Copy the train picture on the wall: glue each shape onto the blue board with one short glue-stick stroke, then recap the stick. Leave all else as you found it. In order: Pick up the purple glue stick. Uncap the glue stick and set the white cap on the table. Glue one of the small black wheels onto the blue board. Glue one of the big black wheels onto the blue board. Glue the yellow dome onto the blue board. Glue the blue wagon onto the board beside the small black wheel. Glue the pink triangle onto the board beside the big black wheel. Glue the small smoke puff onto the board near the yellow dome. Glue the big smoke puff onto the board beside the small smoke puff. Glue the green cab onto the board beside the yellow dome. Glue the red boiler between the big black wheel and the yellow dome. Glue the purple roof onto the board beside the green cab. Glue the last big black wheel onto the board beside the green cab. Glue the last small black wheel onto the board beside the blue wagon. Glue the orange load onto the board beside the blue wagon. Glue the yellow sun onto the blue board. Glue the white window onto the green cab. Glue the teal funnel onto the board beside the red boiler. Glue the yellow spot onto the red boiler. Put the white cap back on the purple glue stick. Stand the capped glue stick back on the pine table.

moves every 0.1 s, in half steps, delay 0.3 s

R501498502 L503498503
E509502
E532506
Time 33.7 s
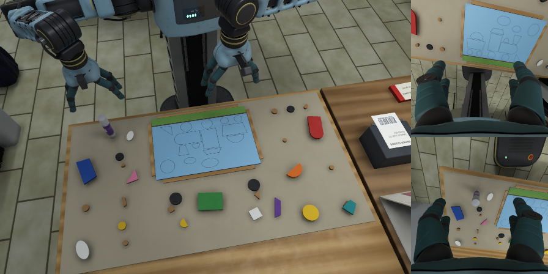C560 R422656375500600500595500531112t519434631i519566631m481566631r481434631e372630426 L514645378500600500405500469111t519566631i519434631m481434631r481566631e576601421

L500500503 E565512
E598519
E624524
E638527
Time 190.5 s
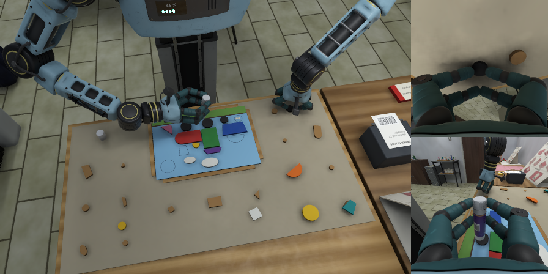C560 R496674381593517532533500405017t519484631i519517630m481517631r481484630e380637395 L569702399504598518402500522015t519516608i519485608m481495609r481508608e613598424

L476452474
L453442452500496500500m500503498
L417448440502494500500i500502499e493524418
L388464443502492500500t500498499r500497498e481536379
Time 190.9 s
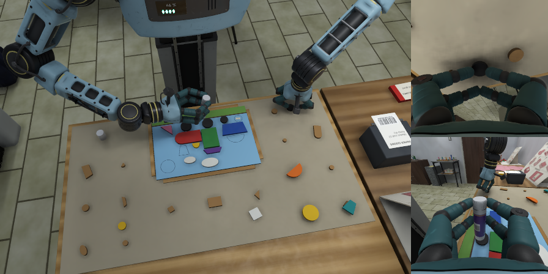C560 R496674381593517532533500405017t519484631i519517630m481517631r481484630e380637395 L569699399504598518402500522015t519516608i519485608m481495609r481508608e613597426

L368482464502492500500e467548365
L364494486500490500500e453552369
L369508511500490502500e442558385
L376518524498490502500i500503498
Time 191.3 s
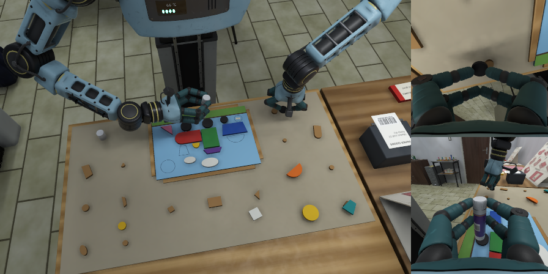C560 R496674381593517532533500405017t519484631i519517630m481517631r481484630e380637395 L557691390504598519402500519015t519516608i519485608m481495609r481508608e612600414

L399526522
Rm501463477r501536476 L425526512500494502500
L457518503
hold
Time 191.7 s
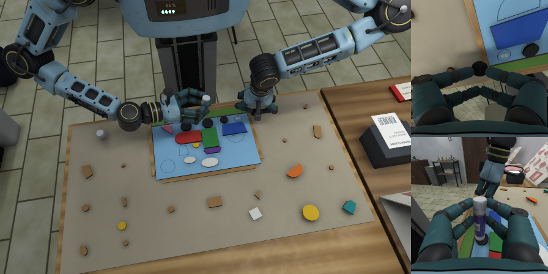C560 R496674381593517532533500405017t519484631i519517630m481517631r481484630e380637395 L534691389503598519401500513015t519516608i519484608m481495609r481507608e602610392

L495502503
hold
hold
hold
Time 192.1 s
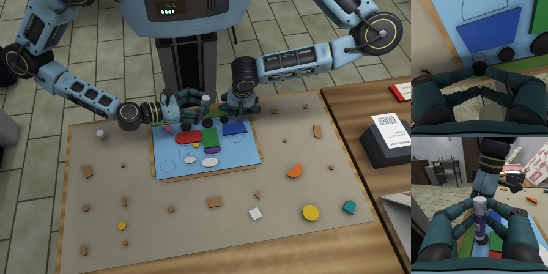C560 R496674381593517532533500405017t519484631i519517630m481517631r481484630e380637395 L524695390502598520401500511015t519516608i519484608m481495609r481507608e595616385

hold
hold
L502500502
R502500502 L504502503
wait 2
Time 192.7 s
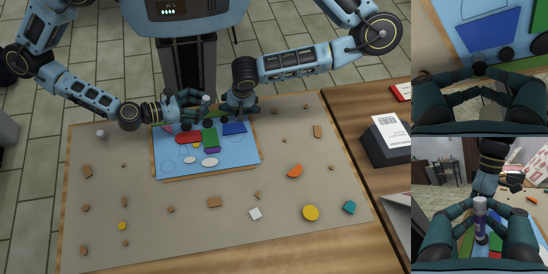C560 R496674381593517532533500405017t519484631i519517630m481517631r481484630e380637395 L524695390502598519401500511015t519516608i519484608m481495609r481507608e595616385

hold
L500510500
L500520498498500500500
L500526498
L502522500
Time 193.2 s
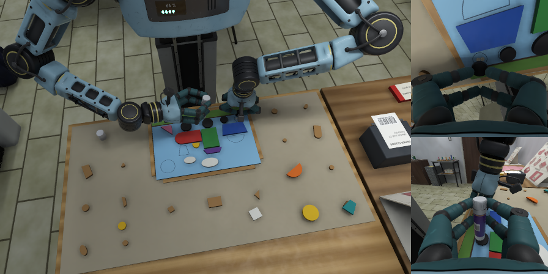C560 R496674381593517532533500405017t519484631i519517630m481517631r481484630e380638395 L524695390502598519401500511015t519516608i519484608m481495609r481507608e595616385

L502518502
L500514502
L500512502
L500510502
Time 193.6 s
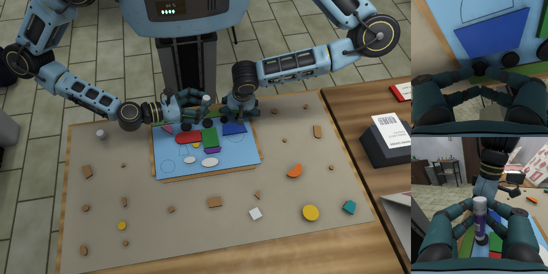C560 R496674381593517532533500405017t519484631i519517630m481517631r481484630e380638395 L525699390502598519401500511015t519516608i519484608m481495609r481507608e595618385

hold
hold
hold
L502502502t500499500i500502500m500502499r500499499
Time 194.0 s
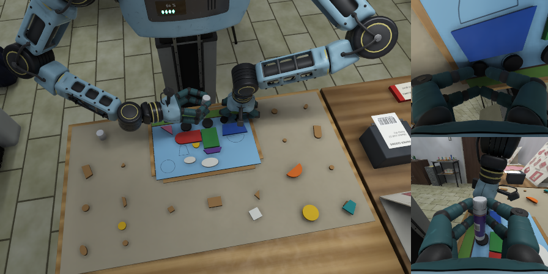C560 R496674381593517532533500405017t519484631i519517630m481517631r481484630e380638395 L524701390502598519401500511015t519516608i519484608m481495609r481507608e594619386

L502500502t500500501i500500501m500501500r500500501
Lt500502500i500498500m500498500r500502500
L502496502t500501500i500499500m500499500r500501500
L502486500t500503500i500497500m500497499r500503499
L505472497500502498500t500506500i500494500m500492499r500508499
L520456479500510500500t500503501i500496501m500486500r500511500
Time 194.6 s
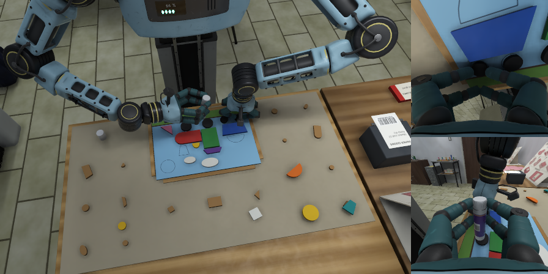C560 R496674381593517532533500405017t519484631i519517630m481517631r481484630e380638395 L525701390502598518401500511016t519516608i519484608m481494609r481509609e594619386

R502498500 L538446456500522500500i500498501
R517498493 L563452423498534500500t500500501
R539498482 L583464402498544500500
R570498467 L593480392498548500500
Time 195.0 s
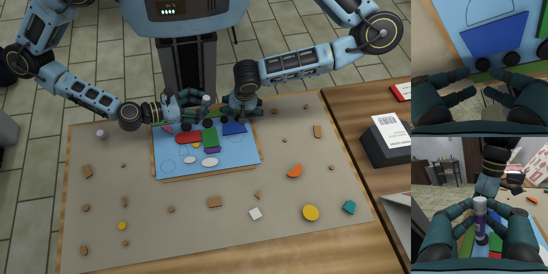C560 R496674381593517532533500405017t519484631i519517630m481517631r481484630e380638395 L527696388502598518401500514025t519521608i519479608m481485609r481516609e596616386

R595498455 L593490390500550500500
R606502448 L595498390500550498500e508466499
R603508450 L597502388500552498500e501472492
R586512459 L595508390498550498500e496480487
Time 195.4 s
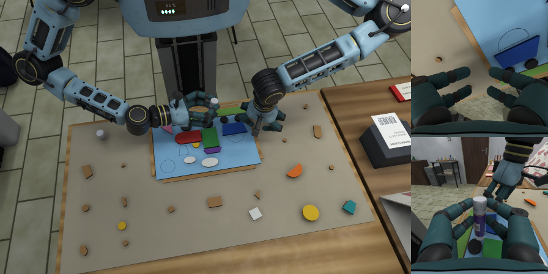C560 R504674377593517532533500406017t519484631i519517630m481517631r481484630e385641392 L541690371507598516408500539025t519520609i519479609m481479609r481520609e602606388

R564514470 L588514395498548498500
R537510486 L573520413498540498500
Rt499521491i501464478m501463477r501536476 L555522434500532498500
L532516463498520498500
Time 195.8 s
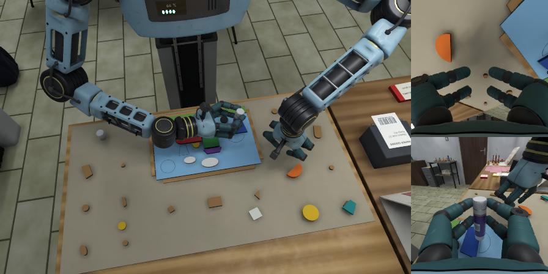C560 R522676369593517533533500406017t519484631i519517630m481517631r481484630e401649384 L558691351512598514424499565025t519521609i519479609m481479609r481520609e602601388

L513508484
hold
hold
hold
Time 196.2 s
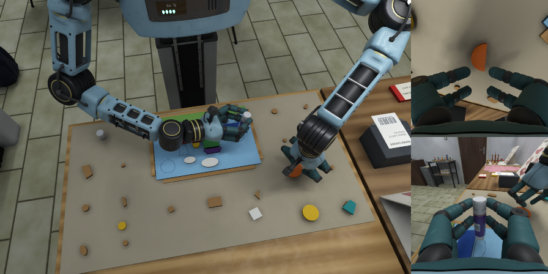C560 R525677367593517532533500406017t518484631i519517630m481517631r481484630e406650382 L568694339514598512437500577025t519521609i519479609m481479609r481520609e600601385

R498500500
hold
L496498501
hold
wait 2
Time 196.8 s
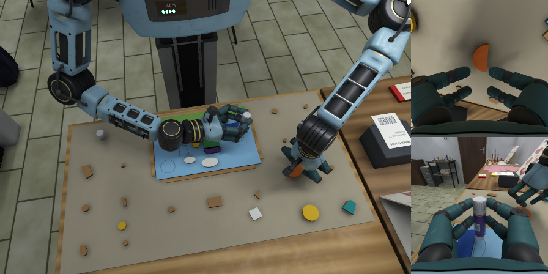C560 R525677367593517532533500405017t518484631i519517630m481517631r481484630e406650382 L568694339515598511437501578025t519521609i519479609m481479609r481520609e600602385

R498510502 L498510502502500500500
R498524502 L498522502
R498532502 L498530502
R497534504 L498528502
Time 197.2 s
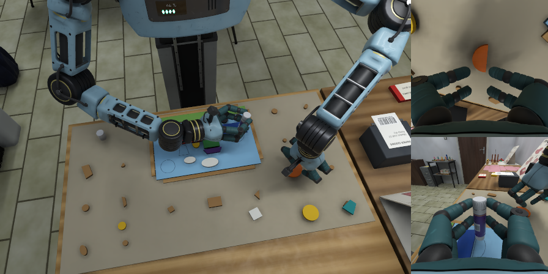C560 R525677367593517532533500405017t518484631i519517630m481517631r481484630e406650382 L567694339515598511437501578025t519521609i519479609m481479609r481520609e600602385

R497530504 L498520502
R497522504 L498514502t500495500i500505500m500505500r500495500
R490512500
R478504498 L500502502t500495500i500505500m500505500
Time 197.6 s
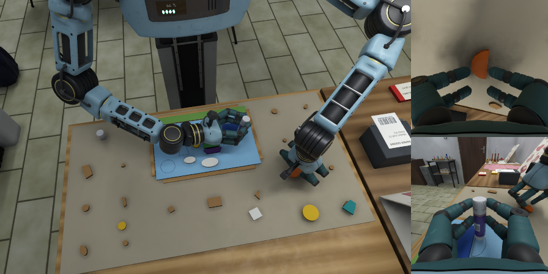C560 R525682367593517532533500405017t518484631i519517630m481517631r481484630e408651384 L567699339515598513437500578025t519521609i519479609m481479609r481520609e599604383

R470502497 Lt500501500i500499500m500505500r500495500
R468500497 Lt500501500i500499500m500505500r500495500
R478492496 Lm500505500r500495500
R488482498e481490491 Lm500505500r500495500
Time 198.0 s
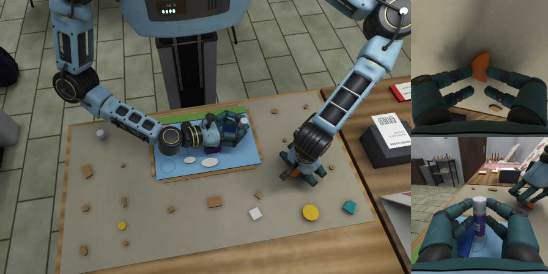C560 R523684367593517532533500405017t518484631i519517630m481517631r481484630e408652385 L567701339515598512437500578017t519517609i519483609m481484609r481516609e598605383

R494472501 Lm500505500r500495500
R489468506 Lm500505500r500495500
R459466518 Lm500505500r500495500
R422466528 Lt500499499i500501499m500501499r500500499
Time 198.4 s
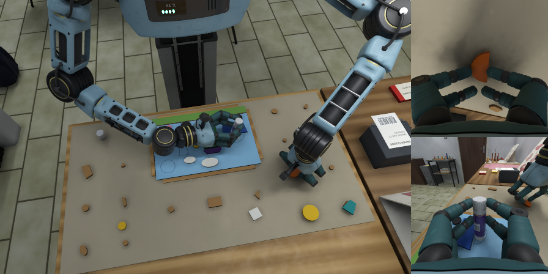C560 R519682366593517532532500405017t518484631i519517630m481517631r481484630e405651385 L567701339515598512437500578019t519518609i519482609m481490609r481510609e598605383

R386472540 Lt500498499i500503499m500501498r500499498
R371478548 L498498502
R385484544
R415488535
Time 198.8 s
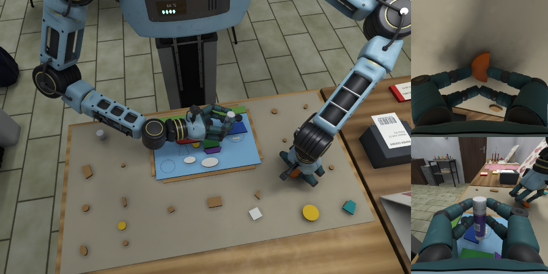C560 R511677369593518532532500405017t518484631i519517630m481517631r481484630e397647386 L567701339515598512437500578019t519517609i519482609m481493609r481507609e598605383

R454494521 L500498502t500499500
R480498511
R495500503500500500500 L500496500
L500492502i500501500m500502500
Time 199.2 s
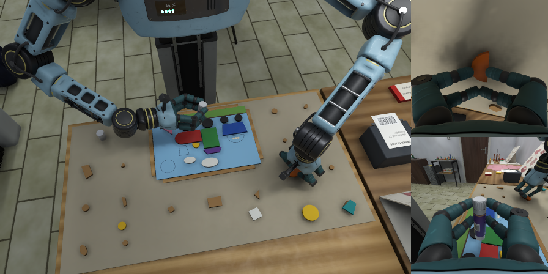C560 R492674376593518532532500405017t518484631i519517630m481517631r481484630e380637394 L567700339515598512437500578015t519516608i519484608m481493608r481507608e598605383

L500482502r500498500
L495470507500502500500
L472456520500510500500i500502499
L447448536500520500500t500499500
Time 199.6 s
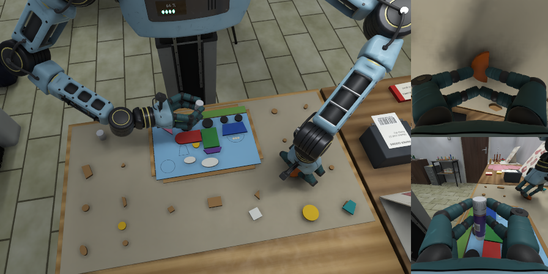C560 R491674377593518532532500405017t518484631i519517630m481517631r481484630e378636395 L567700339515598512437500578015t519516608i519484608m481493608r481507608e598604383

Rt501522490 L418456555500530500500
L400472569500536500500
L390488575500538500500t500498499
L392498576502538500500r500498499e466510460
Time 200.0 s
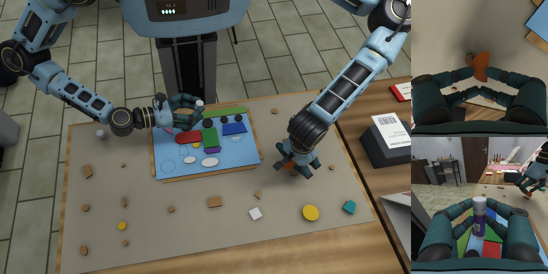C560 R491674377593518532532500405017t518484631i519517630m481517631r481484630e378636395 L561692343516598511443500582015t519516609i519484608m481493609r481507609e600602384

L390508575502540500500i500503499m500503498
L392518576502540500500r500497498
L406526566502534500500t500498499
L429528551502526500500i500502499m500502499r500498499
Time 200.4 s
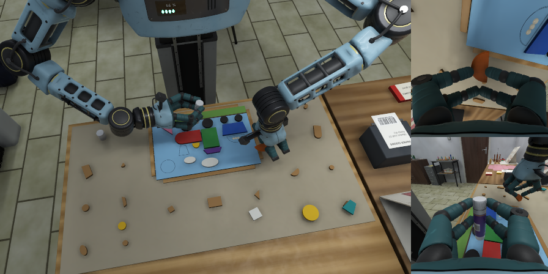C560 R491674377593518532532500405017t519484631i519517630m481517631r481484630e378636395 L543690355518598507464500593015t519515609i519484609m481493609r481506609e597602380

L461518530
L484508514500506502500
L497502506
hold
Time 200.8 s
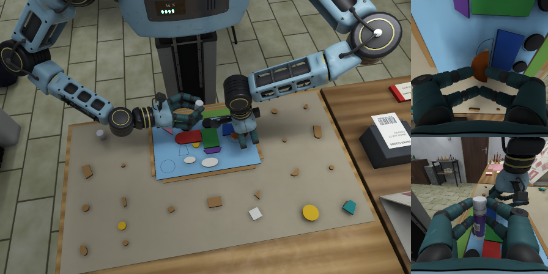C560 R491674377593518532532500405017t519484631i519517630m481517631r481484630e378636395 L527694366520598504483500599015t519515609i519484609m481494609r481506609e586608372

hold
hold
hold
hold
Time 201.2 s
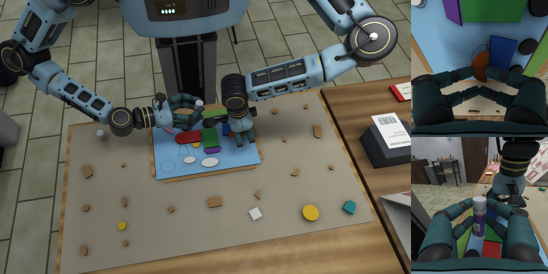C560 R491674377593518532532500405017t519484631i519517630m481517631r481484630e378636395 L526695367519598503484500599015t519515609i519484609m481493609r481506609e584609371

L502500500
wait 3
L502510500498504502500
L500520500497506506500
L500524500
L500522502
L500518502
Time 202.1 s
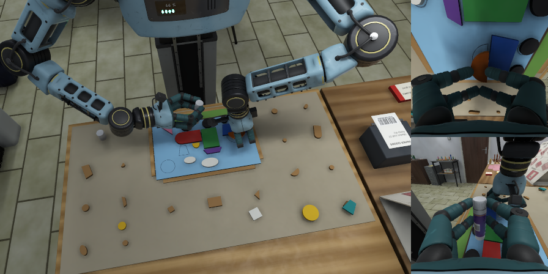C560 R491674377593518532532500405017t519484631i519517630m481517631r481484630e378636395 L526696367519598503485500599015t519515609i519484609m481493609r481506609e585609371

L500514502
L500510502
L502508502
L502506502
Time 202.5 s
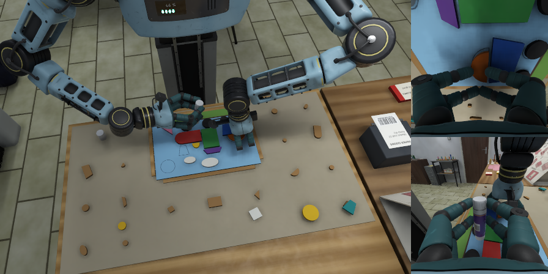C560 R491674377593518532532500405017t519484631i519517630m481517631r481484630e378636395 L526700366517599502487500599015t519515609i519484609m481493609r481506609e585611372

hold
hold
R490500486 L502502500t500499500i500502499m500501499r500499499
R481498468 L502500500t500500501i500500501m500499500r500499500
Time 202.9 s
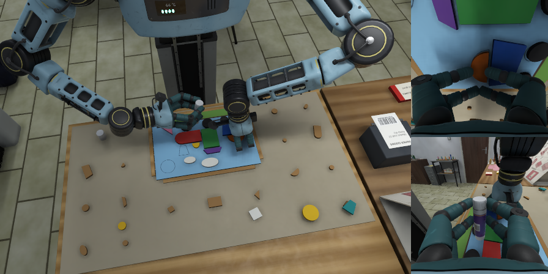C560 R491674377593518532532500405017t519484631i519517630m481517631r481484630e378635395 L526701366516599502487501599015t519515608i519484609m481493609r481506609e584612372

R467498444e493490479 L500498500t500502500i500498500m500498500r500502500
R455496426e496488473 L500496500t500501500i500499500m500499500r500501500
R446498410e499490469 L502488500t500503500i500497500m500498500r500503500
R443500403e505494468 L504476499t500507500i500493500m500490500r500510500
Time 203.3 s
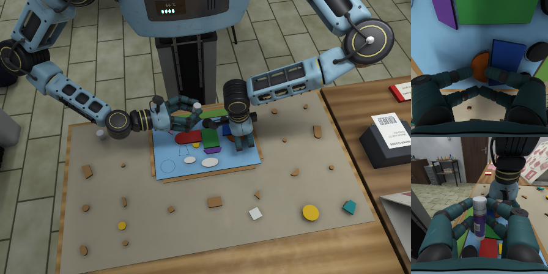C560 R489674373593518532532500405017t519484631i519517630m481517631r481484630e378635395 L526701366516599502487500599015t519515608i519483609m481493609r481507609e585612372

R443506405 L519458481500496500500t500510502i500491503m500482501r500518501
R448510410 L538446456500490500500i500493501
R457512426 L561450427500484500500i500496501r500511501
R469512444 L576464407500480498500
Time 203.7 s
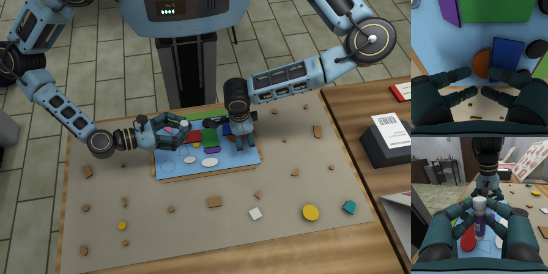C560 R479674357593518532532500405017t519484631i519517630m481517631r481484630e378633390 L526698366517599502487500599024t519520608i519479609m481487609r481512609e585611372

R482510471 L588480395500478498500
R492506489500500500500 L593490388500476498500
L593496390500476498500
L591498391498476498500
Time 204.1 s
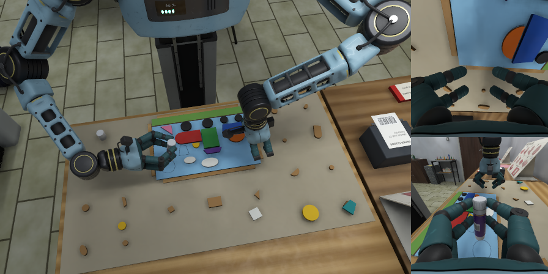C560 R472676344593517532532500405017t519484631i519517630m481517631r481484630e381634385 L537691353517599504477500597035t519526610i519474610m481474610r481525610e591604375

L586500393498476498500
L586502393498476498500
L589514391498478498500
L588524393498478498500
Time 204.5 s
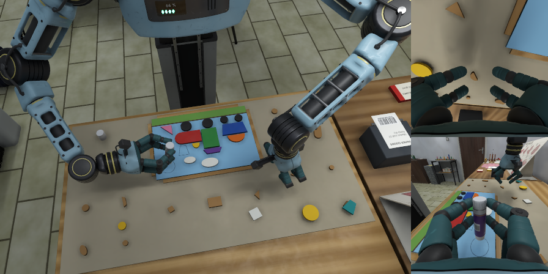C560 R471677343593517532532500405017t519484631i519517630m481517631r481484630e381635384 L553690333516598507463499593035t519526610i519474610m481474610r481526610e594601377

L573530413498482498500
L553528438498486498500
L528520466
hold
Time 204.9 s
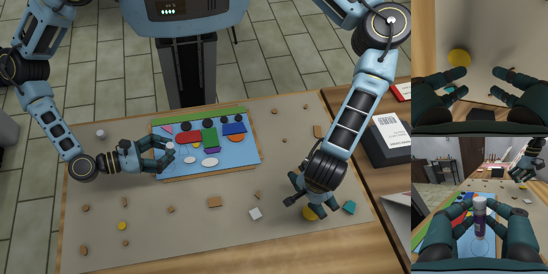C560 R471677344593517532532500405017t519484631i519517630m481517631r481484630e381635384 L569692313516598510450499586035t519526610i519474610m481474610r481526610e588603372

hold
hold
L499500504498500498500
hold
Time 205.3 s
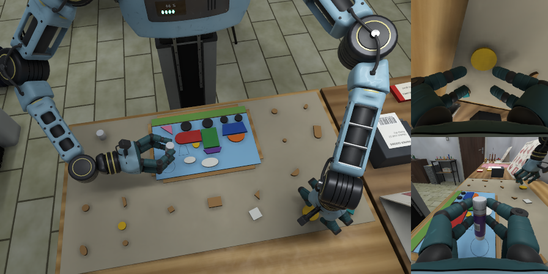C560 R471677344593517532532500405017t519484631i519517630m481517631r481484630e381635384 L574696307516598511446500584035t519526610i519474610m481474610r481526610e582607368

hold
hold
hold
hold
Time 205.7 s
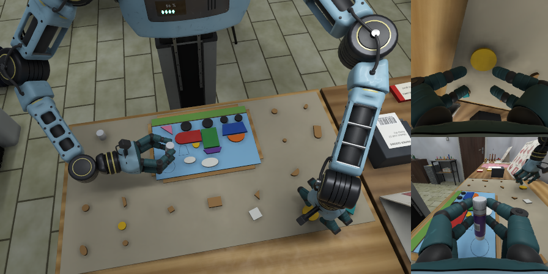C560 R471677344593517532532500405017t519484631i519517630m481517631r481484630e381635384 L574696307517598510446501584035t519526610i519474610m481474610r481526610e582607368

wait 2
R502510500 L495502507500502502500
R502522500498500500500 L490508511502504502500
R502532502 L490516509
R502534502 L495522505
R502530502 L497520504
R498522502 L500516502
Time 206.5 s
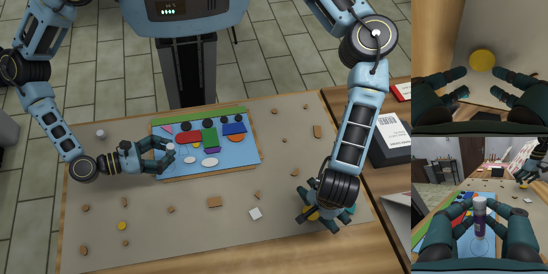C560 R471678343593517532533500405017t519484631i519517630m481517631r481484630e382636384 L573696308516598510447500585035t519526610i519474610m481474610r481526610e582608369

R490512500
R480504499 Lt500499500i500504499m500504499r500496499
R474502498 Li500504499
R472500497
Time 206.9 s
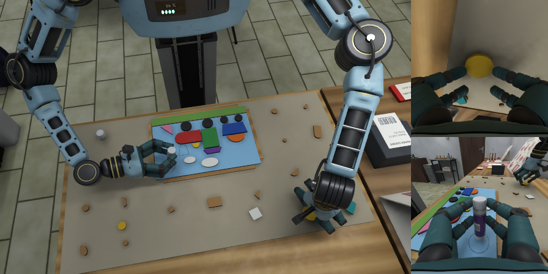C560 R471684343593517532533499405017t519484631i519517630m481517631r481484630e385638384 L573700308516598511447499585035t519526610i519474610m481474610r481526610e580610368

R480492499 Li500505500m500506499r500494499
R488482500 Li500501500
R494472501 Lm500505500r500495500
R489466502 Lt500500499m500505500r500495500
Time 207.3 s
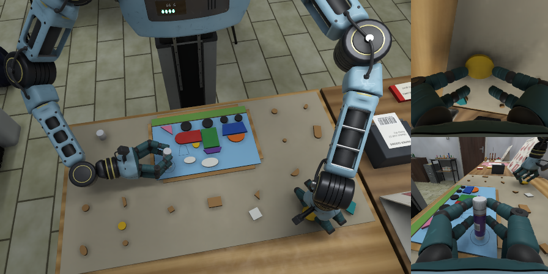C560 R468684343593517532532499405017t519484631i519517630m481517631r481484630e384638384 L573700308516598510447500585033t519526610i519476609m481477610r481523610e580610368

R463466506 Lm500505500r500495500
R430466509e458456511 Lm500505500r500495500
R396472513e449444516 Lt500500501m500505500r500495500
R380478517 Lm500505500r500495500
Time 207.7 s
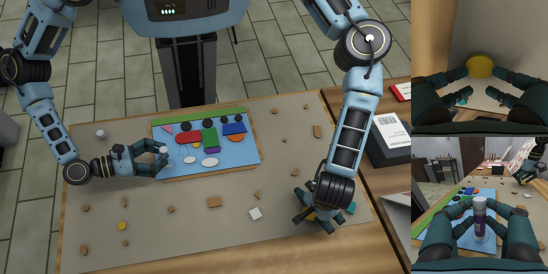C560 R466680343593517532532499405017t519484631i519517630m481517631r481484630e381635385 L573700308516598510447500585033t519526610i519477609m481483609r481517609e580610368

R390484514 Lm500505500r500495500
R417488513 Lm500505500r500495500
R452492508 Lm500505500r500495500
R479496505 Lm500503500r500497500
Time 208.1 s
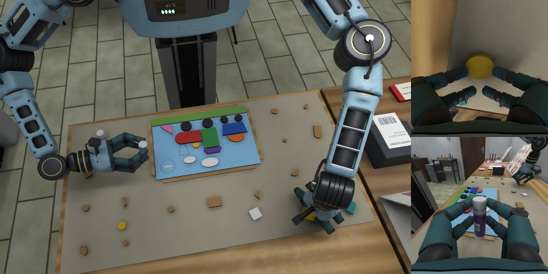C560 R450675344593518531532499405017t519484631i519517630m481517631r481484630e373626388 L573700308516598510447500585033t519526610i519477609m481488609r481512609e580610368

Lt500498499i500503498m500501498r500499498
Li500504498m500501497r500499497
Lt500497498i500505498m500502497r500498497
L499498504
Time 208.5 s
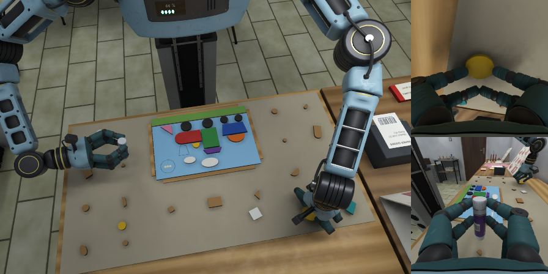C560 R439674346593517532532499405017t519484631i519517630m481517631r481484630e369621389 L573700308516598510447500585033t519526611i519477609m481493609r481507609e580610368

Lm500503499r500497499
L502496502
hold
L502492502
